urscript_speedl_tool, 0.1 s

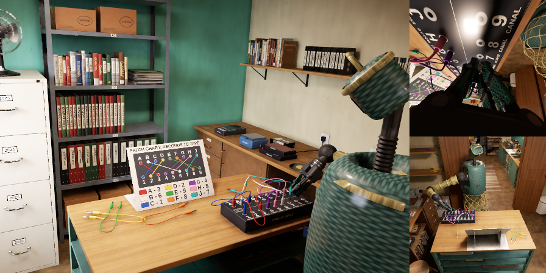R 459 637 1469, -62 76 -19, 29 0 -96, 13. Camera 1575, 1 26 97, 100 -5 0

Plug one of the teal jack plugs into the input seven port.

speedl(in_tool([-0.002, -0.006, 0.007, 0.00, 0.00, 0.00]), a=5)
rq_move(255)
